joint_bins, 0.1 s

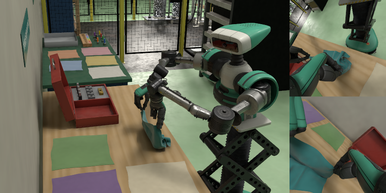R joints 91 49 -80 117 -126 81 -114, 519 -112 143, 0 -1 -100, 100 5 0, 0, tips 15 38 125, 17 50 125, 6 48 125, -10 43 56, -22 42 51. L joints 88 32 -70 89 97 -97 -66, 491 93 142, 18 28 -94, 52 79 34, 0, tips 15 -44 124, 24 -48 125, 6 -48 126, -10 -43 56, -22 -42 51. Torso joints 228. Base. Camera 978 1469 951, -26 -87 -41, -96 28 2

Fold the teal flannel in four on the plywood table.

130 129 130 131 131 131 129 0 128 128 128 128 128 128 128 128 128 128 128 128 128 128 128 130 128 129 129 130 124 124 0 128 128 128 128 128 128 128 128 128 128 128 128 128 128 128 128 128 128 128
